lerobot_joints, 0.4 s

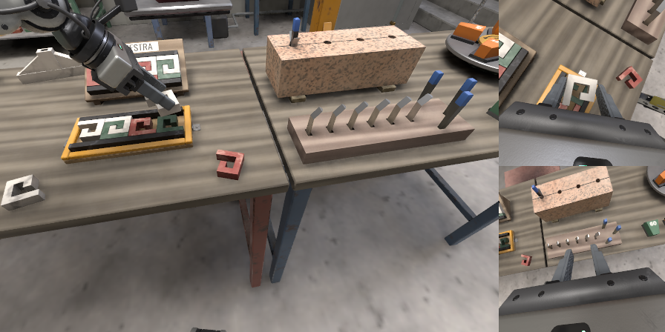R joints 89 59 -42 105 -96 105 25, 471 -298 311, 55 15 -82, 26 -97 0, 33. L joints 106 58 -109 96 -67 52 -28, 524 209 104, 30 -49 -82, -85 -53 0, 56. Torso joints 360. Base. Camera 117 6 379, 64 5 -76, 7 -100 0
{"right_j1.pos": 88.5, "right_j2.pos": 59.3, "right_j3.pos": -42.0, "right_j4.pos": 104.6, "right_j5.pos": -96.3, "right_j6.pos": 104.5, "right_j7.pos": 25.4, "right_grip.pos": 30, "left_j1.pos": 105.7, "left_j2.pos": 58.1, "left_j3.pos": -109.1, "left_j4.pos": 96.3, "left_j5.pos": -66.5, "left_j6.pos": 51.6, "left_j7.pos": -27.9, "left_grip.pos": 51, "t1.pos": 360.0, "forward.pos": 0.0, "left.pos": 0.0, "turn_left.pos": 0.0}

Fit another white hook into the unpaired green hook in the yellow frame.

{"right_j1.pos": 88.4, "right_j2.pos": 59.4, "right_j3.pos": -41.9, "right_j4.pos": 104.7, "right_j5.pos": -96.2, "right_j6.pos": 104.4, "right_j7.pos": 25.5, "right_grip.pos": 30, "left_j1.pos": 99.4, "left_j2.pos": 52.5, "left_j3.pos": -104.2, "left_j4.pos": 82.3, "left_j5.pos": -55.4, "left_j6.pos": 60.8, "left_j7.pos": -53.8, "left_grip.pos": 42, "t1.pos": 360.5, "forward.pos": 0.0, "left.pos": 0.0, "turn_left.pos": 0.0}
